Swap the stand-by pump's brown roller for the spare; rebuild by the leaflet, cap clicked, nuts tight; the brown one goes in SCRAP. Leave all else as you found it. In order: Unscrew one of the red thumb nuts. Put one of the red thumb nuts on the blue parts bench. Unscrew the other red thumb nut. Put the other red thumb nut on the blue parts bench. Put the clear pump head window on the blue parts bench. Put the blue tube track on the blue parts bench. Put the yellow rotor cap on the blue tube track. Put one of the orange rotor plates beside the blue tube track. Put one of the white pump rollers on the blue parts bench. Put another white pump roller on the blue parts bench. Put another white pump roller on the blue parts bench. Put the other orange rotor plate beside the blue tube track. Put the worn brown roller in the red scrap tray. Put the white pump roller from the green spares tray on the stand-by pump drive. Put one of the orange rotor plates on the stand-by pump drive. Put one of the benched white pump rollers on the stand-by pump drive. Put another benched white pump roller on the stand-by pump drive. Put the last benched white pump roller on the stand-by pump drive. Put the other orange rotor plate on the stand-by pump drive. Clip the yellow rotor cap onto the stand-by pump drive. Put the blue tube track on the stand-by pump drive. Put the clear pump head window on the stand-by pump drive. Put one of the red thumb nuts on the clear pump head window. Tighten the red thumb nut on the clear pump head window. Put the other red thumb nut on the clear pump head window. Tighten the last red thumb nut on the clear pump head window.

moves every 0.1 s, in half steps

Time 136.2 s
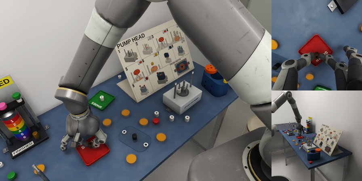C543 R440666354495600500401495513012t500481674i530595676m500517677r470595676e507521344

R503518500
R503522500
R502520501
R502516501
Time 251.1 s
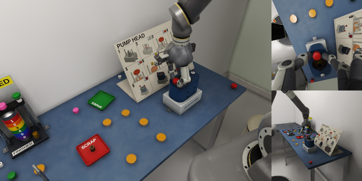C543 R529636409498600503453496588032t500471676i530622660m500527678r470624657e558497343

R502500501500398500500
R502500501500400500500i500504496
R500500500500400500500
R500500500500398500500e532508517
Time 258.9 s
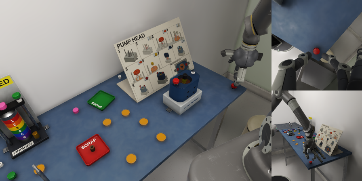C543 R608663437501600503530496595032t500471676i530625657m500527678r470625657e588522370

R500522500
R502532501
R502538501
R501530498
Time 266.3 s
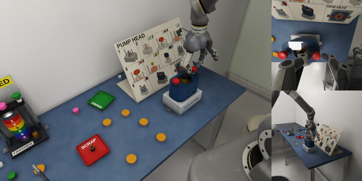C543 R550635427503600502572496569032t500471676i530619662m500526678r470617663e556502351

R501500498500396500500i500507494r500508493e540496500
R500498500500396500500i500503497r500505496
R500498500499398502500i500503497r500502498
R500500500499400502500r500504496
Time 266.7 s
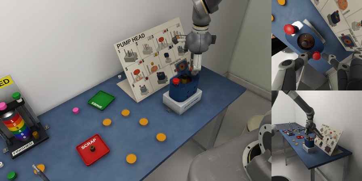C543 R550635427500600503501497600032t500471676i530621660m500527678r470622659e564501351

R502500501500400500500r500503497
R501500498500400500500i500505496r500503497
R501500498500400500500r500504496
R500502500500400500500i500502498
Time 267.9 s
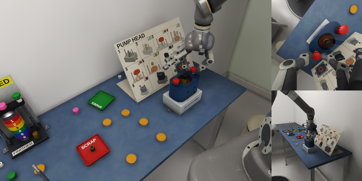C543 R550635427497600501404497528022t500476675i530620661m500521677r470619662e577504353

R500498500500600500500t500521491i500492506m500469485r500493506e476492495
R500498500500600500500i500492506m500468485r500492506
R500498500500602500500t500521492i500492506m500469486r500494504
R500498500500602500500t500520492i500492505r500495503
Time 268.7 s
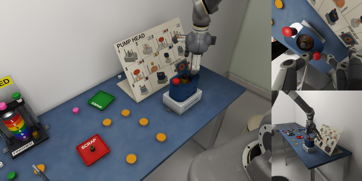C543 R550635427501600503527497596021t500477675i530601674m500521677r470600675e563501351

R500498500501604498500
R500498500501604498500m500472488r500508495
R500498500500604500500
R500498500500606500500t500518493m500473488
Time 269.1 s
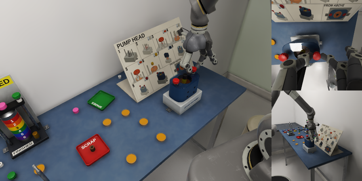C543 R550635427503600502583497556021t500477675i530599675m500521677r470603674e555502351

R500498500500608500500t500517494m500474489
R500498500500610500500t500516494m500475490e474506501
R500498500500612500500
R500498500500614500500t500513495m500479492
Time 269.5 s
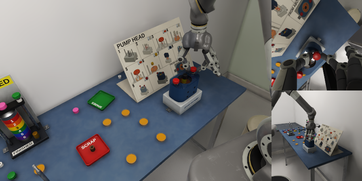C543 R550635427503600499593497464021t500477675i530599675m500521677r470604673e549503351

R500498500500598500500t500506498m500491497r500502499
R500498500500574500500t500499500m500501500r500501500
R500500500500522500500t500498500m500502500
R501500498501464498500t500497500m500502500
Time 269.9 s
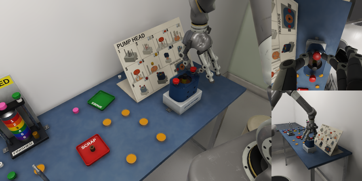C543 R550635427502600498571497430025t500475675i530599675m500524678r470604673e545504351

R501500498500422500500r500499501
R501500498500396500500i500503498m500501500r500501500
R500500500500386500500t500499500i500507496r500506496
R500500500500388500500t500499500i500514491m500502500r500510493
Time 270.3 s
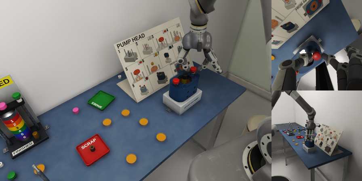C543 R550635427503600500600497506029t500473675i530604672m500525678r470605672e550503351

R500498500500390500500t500499500i500514491r500512492
R501498498500392500500t500499500i500514490r500508494e538494499
R501500498500394500500t500499500i500511491r500511491
R501500498500396500500i500508493r500509493
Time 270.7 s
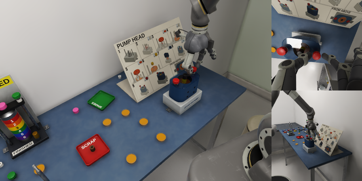C543 R551635427502600503563496578031t500472675i530620661m500526678r470617663e558502351

R500500500500396500500i500506495r500509493
R500500500500398500500
R500500500500400500500r500502498
R500500500499400502500t500499500m500501500
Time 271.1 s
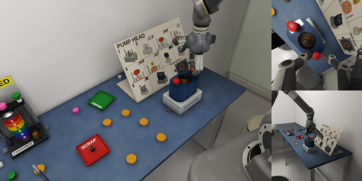C543 R550635427500600504489496599032t500471675i530625657m500526678r470622659e564501351

R501500498499400502500r500502498
R503500500500400500500r500504497
R502500501500398500500
R500500500500398500500r500502498
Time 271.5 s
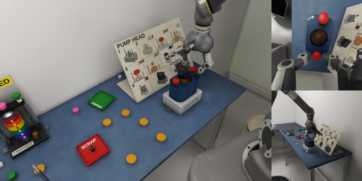C543 R550635427497600502422496563033t500471676i530625657m500527678r470624657e572502352

R500500500500400500500e538510509
R500500500500404500500t500504500m500496500
R502500501500416500500
R499500502500436500500t500504500m500496500
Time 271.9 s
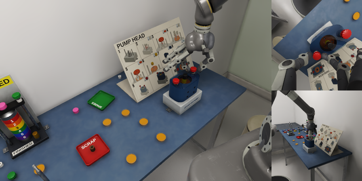C543 R551635427496600500400496505028t500473675i530624657m500525678r470625657e579504354

R499500502500466500500t500503499m500494498r500499501
Rt500515495i500495504m500477491r500494505
Rt500525490i500493506m500463482r500493506
Rt500527488i500493506m500460479r500492506
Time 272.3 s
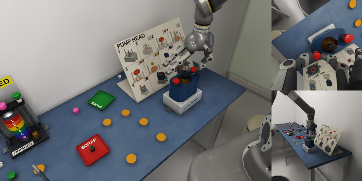C543 R550635427496600500401496490021t500477675i530621660m500521677r470620661e580505354

R501498498500506500500t500525489i500492506m500463481r500492506
R501498498500530500500t500522491i500492506m500466484r500492506
R501498498500558500500t500520492i500492506m500469486r500492505
R501498498500582500500t500519493i500492505m500470487r500492505
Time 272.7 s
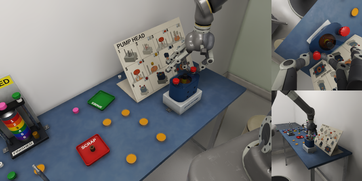C543 R551635427496600501402496521020t500477675i530610668m500521677r470609669e578504354

R500498500500596500500t500517493i500492505m500472488r500492505
R498500499500600500500t500517494i500493504m500473489r500492505
R498500499500602500500t500516494i500493504m500475489r500492505
R500500500500602500500t500515494m500475490r500493503
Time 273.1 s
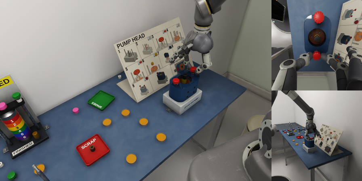C543 R551635427498600503445496583021t500477675i530601673m500521677r470600674e571502352

R500500500500600500500i500495502m500476491r500496502
R500500500500600500500t500515495m500477491r500497501
R500500500500602500500t500514495i500497501r500497501
R500500500500602500500i500497501m500478491
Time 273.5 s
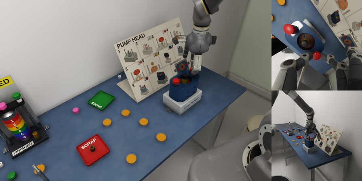C543 R551635427500600504520496598021t500477675i530597675m500521677r470595676e563501351

R500500500500602500500m500479492e473502500
R500500500500604500500t500513495
R500500500500606500500
R499500502500606500500m500480492
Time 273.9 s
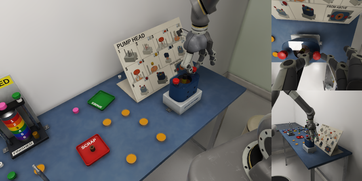C543 R550635427503600502585497553021t500476675i530595676m500521677r470594676e557502350

R499500502500606500500
R500500500500608500500
R500500500500610500500m500479492
R502500501500614500500t500514495
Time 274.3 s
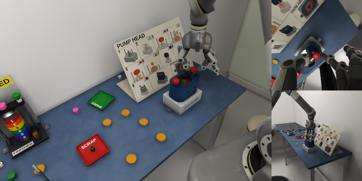C543 R550635427503600499596497472021t500476675i530595676m500521677r470594676e549503351

R502500501500606500500t500508498m500488496e476508505
R502500501500586500500t500501500m500499500
R502500501500546500500t500499500m500501500
R500500500500486500500t500498500m500503500
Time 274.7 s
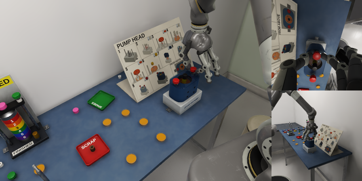C543 R550635427502600498570497429024t500475676i530595676m500522678r470594676e545504351

R500500500500436500500t500497500
R501500498500404500500
R501500498500390500500
R500500500500388500500
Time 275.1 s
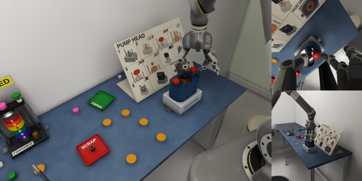C543 R551635427503600500600497497028t500472676i530595676m500524677r470594676e550503351

R500500500500388500500i500514493m500502500r500514493
R500500500500392500500t500499500i500519489r500519489
R500500500500394500500i500520488r500520488
R500500497500394500500t500499500i500515490r500517488
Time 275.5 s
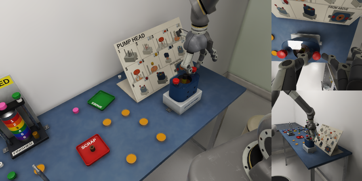C543 R550636427502600503569496572031t500472676i530615665m500526678r470614665e556502351

R501500498500396500500i500511492m500501500
R500498500500398500500i500506495r500508494
R500498500500398500500i500503497e540500503
R500500500500398500500i500502498r500502498
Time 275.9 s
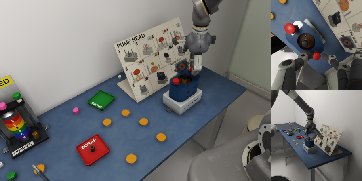C543 R550635427500600504497496600032t500471676i530622660m500527678r470624657e564501351

R503500500500400500500i500503497
R500500500499400502500
R500500500497400500500i500504496r500501499
R502502501500400500500
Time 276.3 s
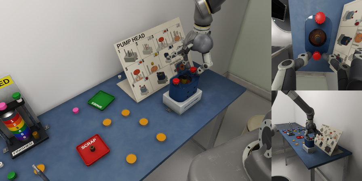C543 R550635427498600502435497576032t500471676i530622660m500527678r470624657e572502352

R502502501500398500500i500504496
R500500500500400500500t500501500i500503497
R500498500500410500500t500505500m500496500
R500500500500426500500
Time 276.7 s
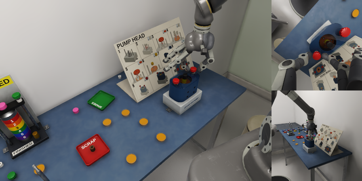C543 R551635427497600500400497504028t500474676i530621660m500525678r470624657e578504354

R500500500500474500500
R500500500500530500500t500504498i500503497m500494498r500499501
R498500499500570500500t500515494i500500499m500477491r500494505
R498500499500592500500t500524489i500497503m500464482r500493506
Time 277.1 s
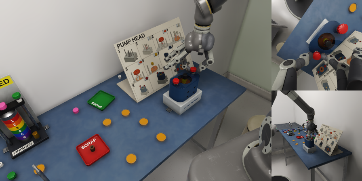C543 R550636427497600501403497522022t500476675i530619662m500522677r470623658e577504353

R500500500500600500500t500524490i500494504m500465483r500492506
R500498500500602500500t500524490i500494504r500492506
R500498500500602500500i500493505m500467484r500492506
R500498500500602500500t500522491i500492505m500467485r500492505e473494492
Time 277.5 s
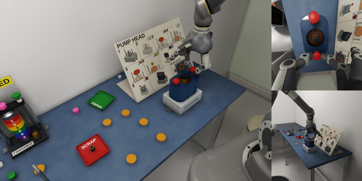C543 R551636427498600503455497589020t500477675i530611668m500521676r470612667e569502352

R500498500500600500500i500492505m500468486r500492505
R500498500500600500500t500521492i500493504m500469486r500492505
R500498500501602498500i500493504m500470486r500492505
R500498500500602500500t500520492m500471487r500492504
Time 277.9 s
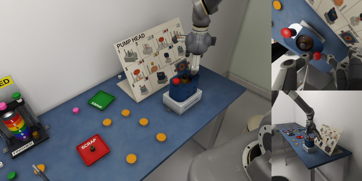C543 R550636427501600503521496598021t500477675i530603673m500521677r470603672e563501351

R500498500500604500500t500519493i500496502m500472488r500493504
R500498500500606500500t500518493i500497501m500474489r500494503
R500498500500606500500t500517494m500475490
R500500500500604500500t500516494i500497501m500476490
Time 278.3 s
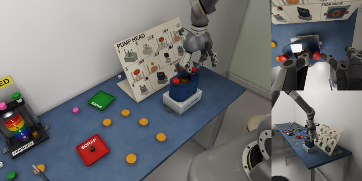C543 R550636427503600502590497543021t500477675i530597675m500521677r470595676e555502351

R500500500500606500500i500497501
R500500500500610500500t500515494m500478491e473506502
R502500501498614499500
R502498501498612499500t500511496m500483494
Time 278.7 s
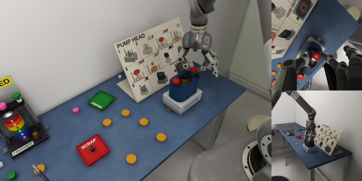C543 R550636427503600499595497470021t500477675i530595676m500521677r470595676e548504351

R500500500501594498500t500504499m500494498
R500500500501566498500t500499500i500501500m500501500
R500500500500510500500t500498500m500502500
R500500500500454500500t500497500m500503500
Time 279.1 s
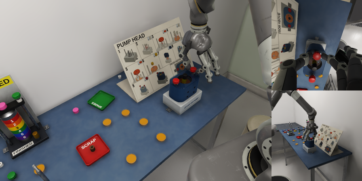C543 R550636427503600498576496435026t500475675i530596676m500524677r470595676e544505351

R501500498500414500500m500501500
R501500498500394500500
R500500500500388500500
R500500500500388500500t500499500i500513493m500501500r500513493
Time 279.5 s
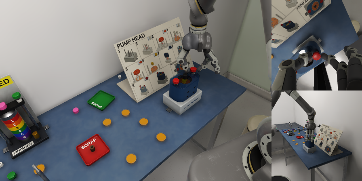C543 R550636427504600501599496509029t500473676i530596676m500525677r470595676e550503351

R501498498499390502500t500499500i500517490m500502500r500519489e541492498
R501498498499392502500t500498500i500516490r500523486
R500500500500394500500i500516489r500516489
R498500499500396500500i500513490r500511492
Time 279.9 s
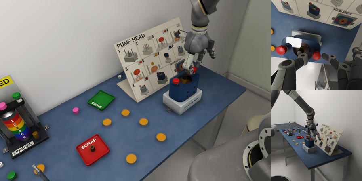C543 R550636427502600503560496580032t500471676i530619662m500526677r470620661e558502351

R500500500500398500500
R503500500500398500500i500503497r500503497
R503500500500398500500i500505496r500503497
R500500500499400502500
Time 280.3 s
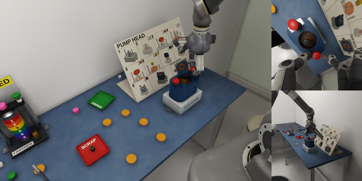C543 R551636427500600504485496599032t500471676i530623659m500526677r470622660e565501351

R500500500500400500500i500503497r500504496
R500500500500400500500
R500500500500400500500e540508507
R500500500500400500500
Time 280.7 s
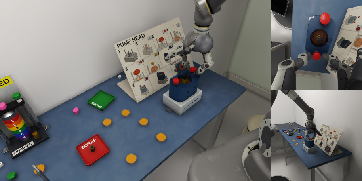C543 R550636427497600503420496560032t500471676i530624657m500527677r470622660e573502352

R502500501500398500500
R500500500500404500500t500504500m500496500r500503497
R500500500498420499500
R502500501500442500500t500504500
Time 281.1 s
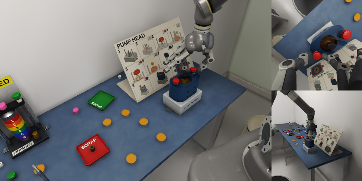C543 R550635427497600500400497497027t500474676i530624657m500524678r470621660e579505354

R500500500500472500500m500497499r500503497
Rt500513496i500496504m500480493r500501499
R500500500500500500500t500524490i500493506m500463482r500498502
R500500500t500528487i500493506m500459478r500494504
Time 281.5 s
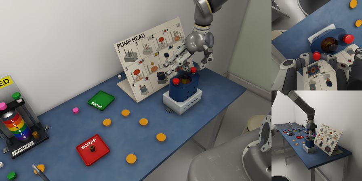C543 R550636427497600500401497489021t500477675i530620661m500521677r470619662e580505354

Rt500524489i500492506m500464482r500493506
R500498500500512500500t500520492i500492506m500469486r500492506
R500498500500536500500t500518493i500492506m500471488r500492505
R500498500500564500500i500492505m500473488r500493505
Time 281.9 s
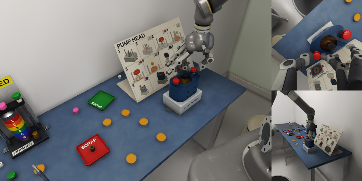C543 R551636427496600501400496509021t500477675i530611668m500521677r470608670e579505354

R500500500500586500500t500517494i500492505m500474489
R500500500500596500500t500516494i500493504m500475490r500496502
R500498500500600500500i500493504r500501500
R500500500500602500500t500515495m500476491r500501499
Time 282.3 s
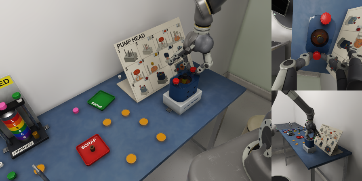C543 R550636427497600503432496574021t500477675i530602673m500521677r470605672e572503352

R500500500500602500500i500496502m500477491r500497501
R500500500500600500500t500514495i500497501m500478491r500496502
R500500500500600500500i500497501m500479492r500495502
R500500500500602500500t500513496i500497501m500480493r500495502e474498498
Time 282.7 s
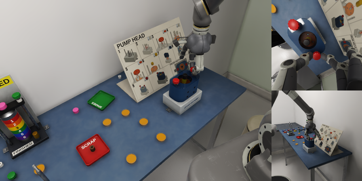C543 R550636427500600504494496600021t500477675i530598675m500521677r470602673e565501351

R500500500500602500500t500512496i500497501m500481493r500495502
R500500500500604500500m500482493r500495502
R500500500500604500500t500511496m500483494
R500500500500604500500m500484494
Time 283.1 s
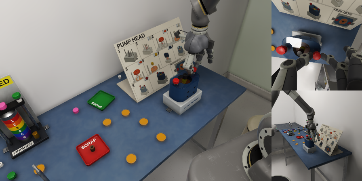C543 R550636427502600503567497574021t500476675i530595676m500521677r470596676e558502351

R500500500500606500500
R500500500500608500500
R500500500500610500500t500510497
R500500500500612500500
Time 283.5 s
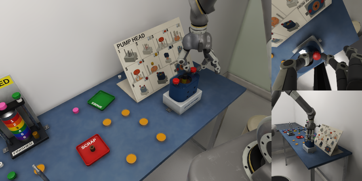C543 R550636427503600500600497500021t500476675i530595676m500521677r470595676e551503351

R500500500500614500500m500485495
R500500500500602500500t500505499m500493498e478508503
R500500500498580499500t500500499m500501500
R500500500500534500500t500498500m500501500
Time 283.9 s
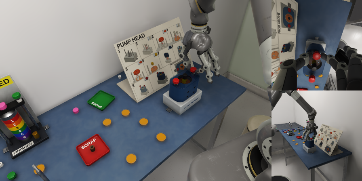C543 R550636427502600497570496429024t500475676i530595676m500523678r470595676e545504352

R500502500500476500500t500497500m500503500
R501500498500428500500t500497500
R500500500500398500500
R500500500500388500500i500504498m500501500r500504498
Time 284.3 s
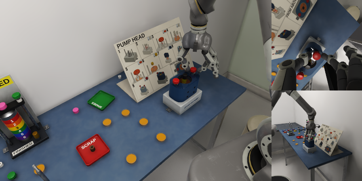C543 R550636427503600499598497480029t500472676i530595676m500525678r470595676e548504351

R500500500500388500500t500499500i500515492m500502500r500515492
R500498500500390500500t500499500i500520488r500517491
R501498498500392500500i500519488r500516490
R501500498500394500500i500515489r500514490
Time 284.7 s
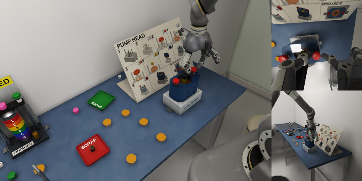C543 R550636427503600502580496560032t500471676i530616664m500526678r470613666e555502351

R500500500500394500500m500501500r500512491
R500500500500394500500i500506495r500509493
R501500498499398502500i500504497
R501500498499400502500e542502504
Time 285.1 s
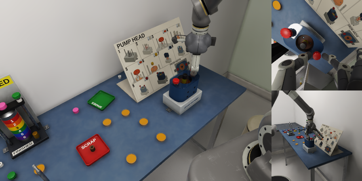C543 R550636427501600504513496599032t500471676i530624657m500527678r470624658e562501351

R502500501500400500500
R502500501500400500500
R500500500500400500500
R500500500500400500500
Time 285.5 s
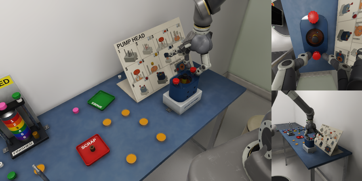C543 R550636427498600503439496579032t500471676i530625657m500527678r470624657e570502352

R500500500500400500500
R500500500500398500500
R502500501500400500500t500503500m500497500
R502500501498414499500t500505500m500496500
